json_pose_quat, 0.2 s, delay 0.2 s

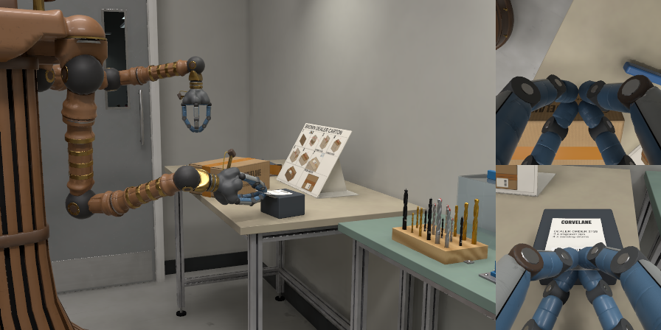R 588 -501 89, 96 -12 -26, -27 -68 -68, 3, tips 0 -11 178, 11 0 179, 0 11 179, -12 0 178. L 747 158 250, 0 0 -100, 54 84 0, 8, tips 0 14 178, 14 0 178, 0 -13 178, -13 0 178. Base. Camera -520 -1879 467, 60 78 -16, 79 -61 0
{"right": {"position": [0.588, -0.501, 0.089], "rotation": [0.198, -0.713, 0.348, -0.575], "gripper": 0.003, "thumb": [0.000, -0.011, 0.178], "index": [0.011, 0.000, 0.179], "middle": [0.000, 0.011, 0.179], "ring": [-0.012, 0.000, 0.178]}, "left": {"position": [0.747, 0.158, 0.250], "rotation": [0.002, -0.282, -0.959, -0.001], "gripper": 0.008, "thumb": [0.000, 0.014, 0.178], "index": [0.014, 0.000, 0.178], "middle": [0.000, -0.013, 0.178], "ring": [-0.013, 0.000, 0.178]}, "base": [0.000, 0.000, 0.000]}

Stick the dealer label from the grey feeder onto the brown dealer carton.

{"right": {"position": [0.584, -0.448, 0.136], "rotation": [0.196, -0.735, 0.339, -0.553], "gripper": 0.000, "thumb": [0.000, -0.007, 0.176], "index": [0.002, 0.000, 0.174], "middle": [0.000, 0.002, 0.174], "ring": [-0.004, 0.000, 0.174]}, "left": {"position": [0.749, 0.155, 0.247], "rotation": [-0.008, -0.282, -0.959, 0.019], "gripper": 0.001, "thumb": [0.000, 0.012, 0.177], "index": [0.011, 0.000, 0.176], "middle": [0.000, -0.010, 0.176], "ring": [-0.010, 0.000, 0.176]}}
